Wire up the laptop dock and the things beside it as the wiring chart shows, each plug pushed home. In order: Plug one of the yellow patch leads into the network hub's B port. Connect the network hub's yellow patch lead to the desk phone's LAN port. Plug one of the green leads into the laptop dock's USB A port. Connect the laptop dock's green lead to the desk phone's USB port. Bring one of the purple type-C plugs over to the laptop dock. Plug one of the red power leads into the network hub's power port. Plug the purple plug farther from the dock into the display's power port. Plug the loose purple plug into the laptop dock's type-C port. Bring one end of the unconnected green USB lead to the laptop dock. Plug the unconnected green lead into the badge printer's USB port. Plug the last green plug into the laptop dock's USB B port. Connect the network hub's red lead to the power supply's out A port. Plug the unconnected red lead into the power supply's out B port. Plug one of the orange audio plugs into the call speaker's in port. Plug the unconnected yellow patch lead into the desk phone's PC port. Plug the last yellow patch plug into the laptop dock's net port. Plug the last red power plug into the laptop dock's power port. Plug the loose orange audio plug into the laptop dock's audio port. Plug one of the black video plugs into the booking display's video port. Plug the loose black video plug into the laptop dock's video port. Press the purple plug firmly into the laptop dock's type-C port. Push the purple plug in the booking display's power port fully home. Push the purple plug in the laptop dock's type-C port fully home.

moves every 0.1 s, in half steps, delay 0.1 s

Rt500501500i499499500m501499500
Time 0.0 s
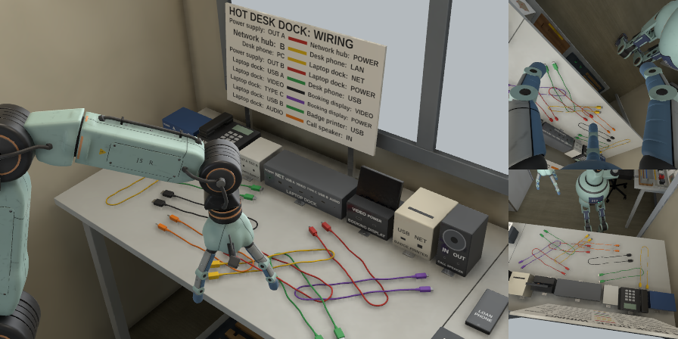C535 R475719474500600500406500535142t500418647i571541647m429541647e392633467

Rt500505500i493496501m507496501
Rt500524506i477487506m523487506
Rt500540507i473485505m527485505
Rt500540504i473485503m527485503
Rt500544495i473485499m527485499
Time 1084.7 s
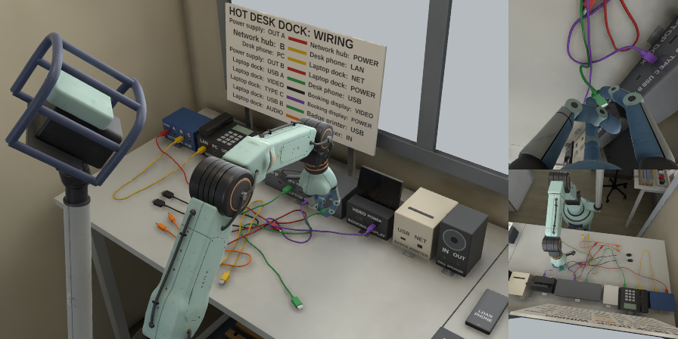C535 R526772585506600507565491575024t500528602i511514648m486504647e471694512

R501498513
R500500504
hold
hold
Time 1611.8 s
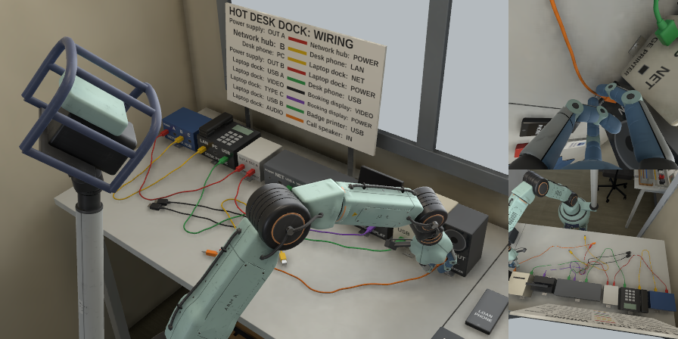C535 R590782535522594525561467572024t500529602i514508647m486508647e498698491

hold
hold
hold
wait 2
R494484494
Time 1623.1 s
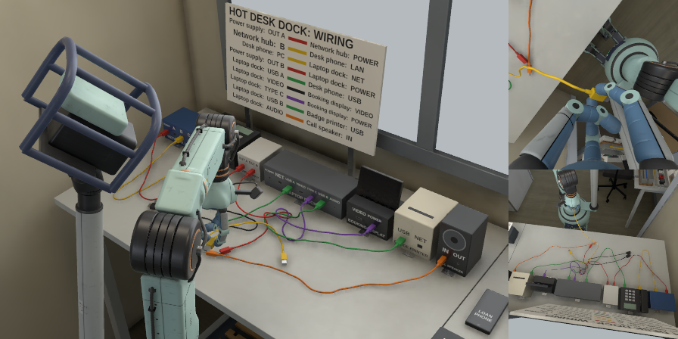C535 R462737521489598481451478415021t500529602i513505647m488505647e453675448

hold
hold
hold
hold
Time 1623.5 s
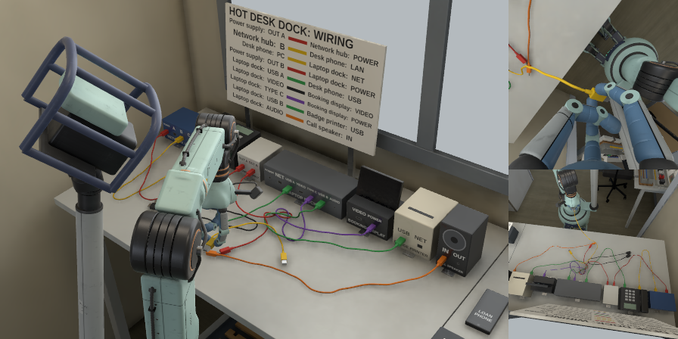C535 R462737521489598481451478415021t500529602i513505647m488505647e453675448

hold
hold
hold
hold
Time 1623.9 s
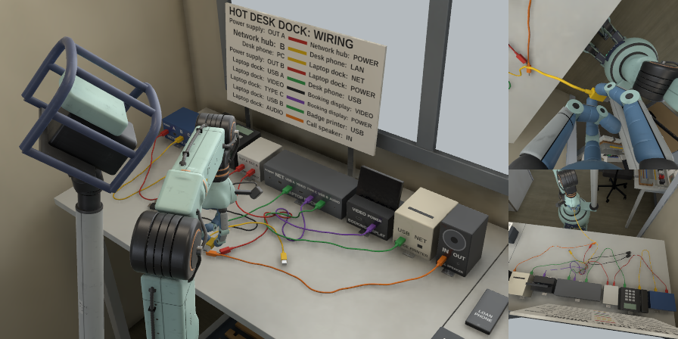C535 R462737521489598481451478415021t500528602i513505647m488505647e453675448

hold
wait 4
B500501500
B500504500
B500508500
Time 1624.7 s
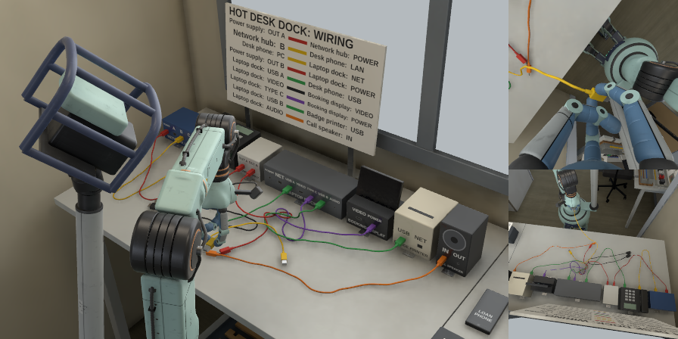C535 R462737521489598481451478415021t500528602i513505647m488505647e453675448

B500512500
B500516500
B500521500
B500524500
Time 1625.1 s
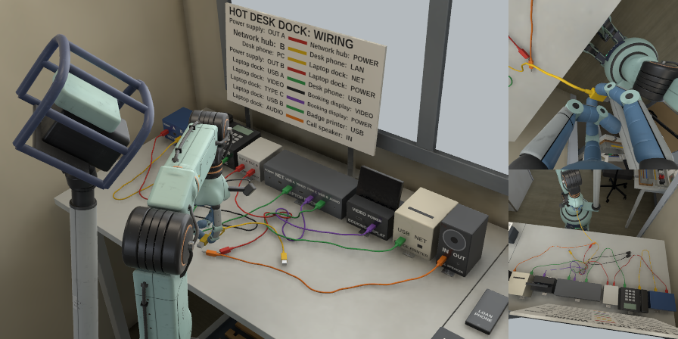C535 R457737525489598481451478415021t500529602i513505647m488505647e449675451

B500527500
B500530500
B500532500
B500533500
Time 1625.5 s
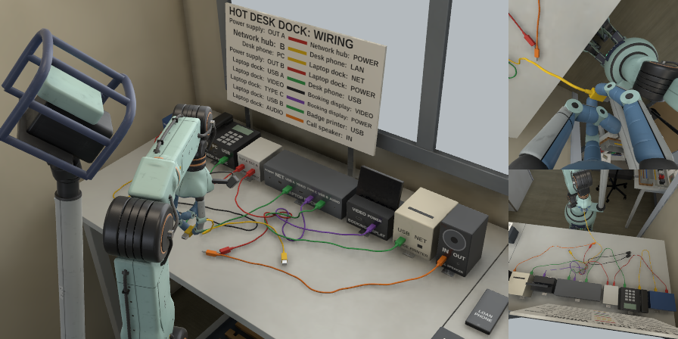C535 R447737533489598481451478415021t500529602i513505647m488505647e440675459

B499535499
B499537499
B500537500
B500537500
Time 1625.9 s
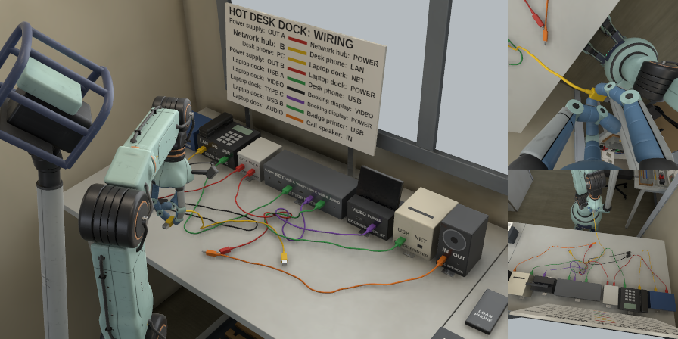C535 R435737543489598481451478416021t500528602i513505647m488505647e428675469

B500536500
B500536500
B500535500
B500533500
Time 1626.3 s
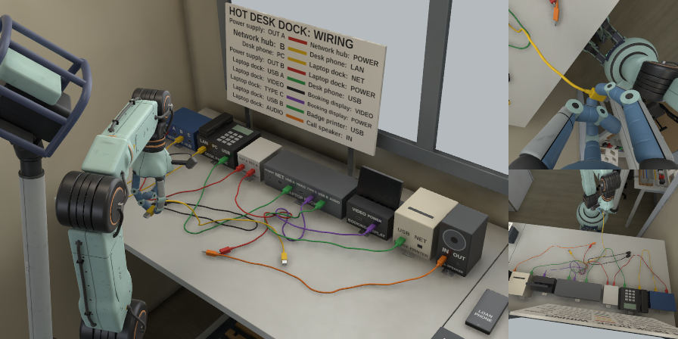C535 R423737554489598481451478416021t500529602i513505647m488504647e415675479

B500530500
B500528500
B500525500
B500521500
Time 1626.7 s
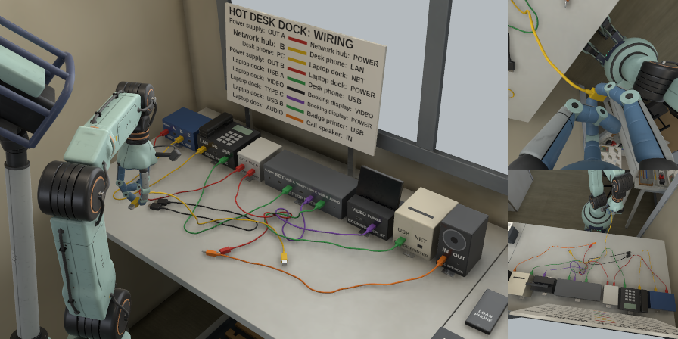C535 R413737562489598481451478416021t500528602i513505647m488504647e405675488

B500517500
B500514500
B500510499
B500505499
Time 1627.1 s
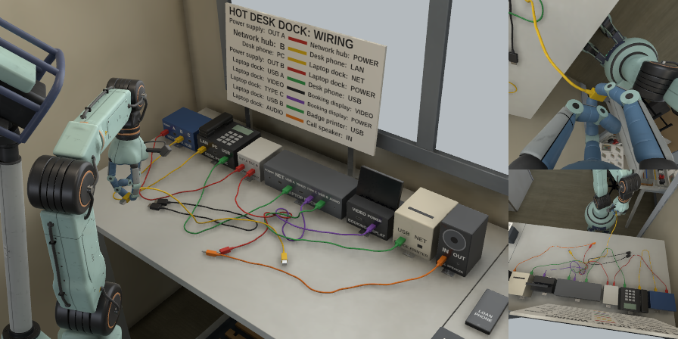C535 R407737567489598481451478416021t500529602i513505647m488504647e399675493

hold
hold
hold
hold
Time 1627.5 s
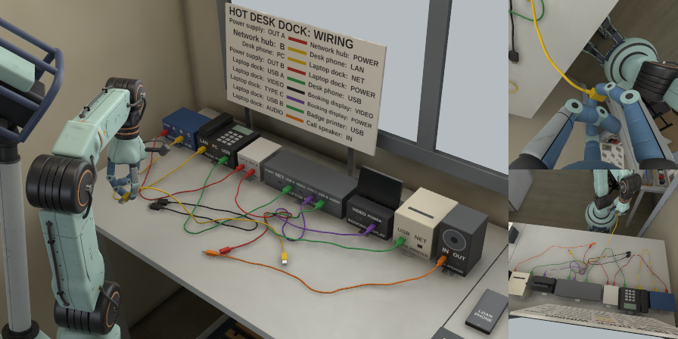C535 R407737567489598481451478416021t500529602i513505647m488504647e398675494

hold
R500500507500506500500
R499500514500514500500
R499502519500518500500
R499502522500518500500
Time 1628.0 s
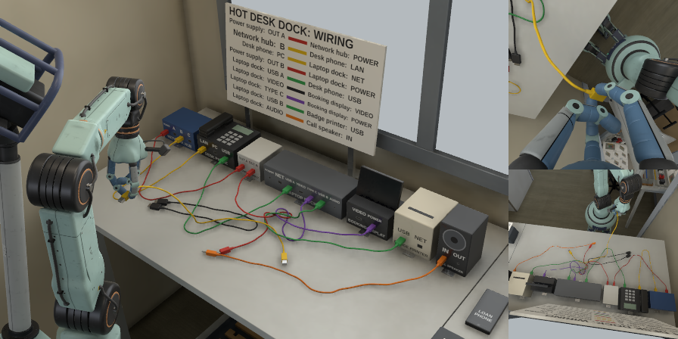C535 R407737569488598482447478418021t500528602i513505647m488504647e398674495

R499500522500518500500
R497500523500520500500
R497502523501522502500
R498502524501522502500
